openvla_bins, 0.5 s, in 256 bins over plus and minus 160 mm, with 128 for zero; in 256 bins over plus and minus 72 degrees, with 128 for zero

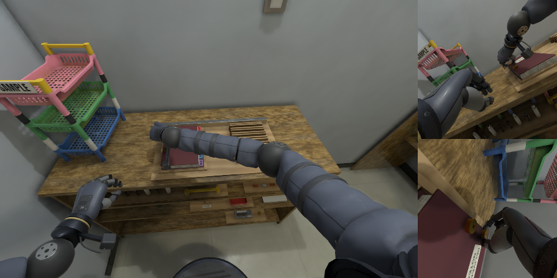R -188 -13 754, 15 -3 99, -97 -17 15, 9, tips 15 29 124, 20 61 125, 6 45 63, -10 42 56, -22 41 51. L -292 160 543, 7 12 99, 7 99 -13, 8, tips 15 -35 124, 21 -58 126, 4 -58 125, -12 -59 122, -28 -61 109. Base. Head -8 48. Camera 615, 0 -66 -75

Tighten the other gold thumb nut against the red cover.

126 127 129 127 156 161 0 130 132 126 129 125 126 128 128 128 128 128 128 128 128 128 128 128 128 128 128 128 22 128 128 128 128 128 128 128 128 128 128 128 128 128 128 128 128 128 128 128 128
